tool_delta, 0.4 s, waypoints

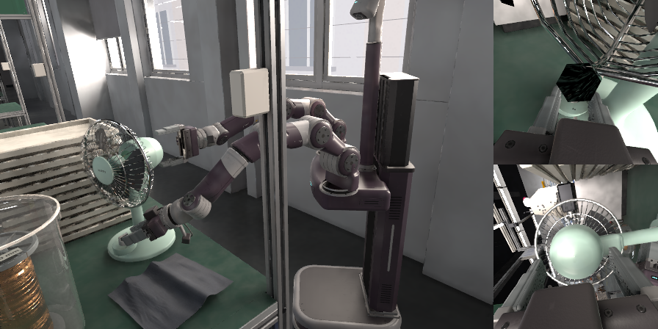R -284 294 986, -74 -1 -67, -1 100 0, 94. L -361 501 822, -90 43 9, 10 0 100, 42. Camera 563, -2 34 94, 100 6 0

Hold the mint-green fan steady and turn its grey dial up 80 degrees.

R501500503 L501499504500500500500
